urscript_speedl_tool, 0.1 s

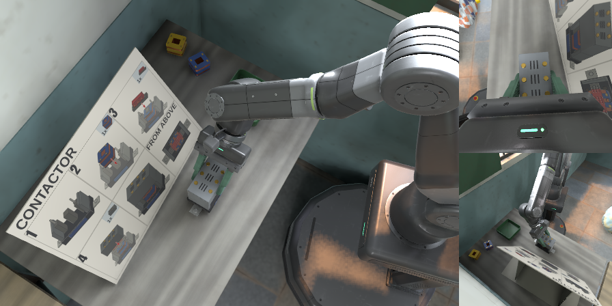R -14 912 285, -32 77 -55, -86 0 50, 55. Camera 982, 3 93 36, 100 -4 0

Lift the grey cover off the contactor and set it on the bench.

speedl(in_tool([0.032, 0.005, -0.039, 0.00, 0.00, 0.00]), a=5)
rq_move(153)
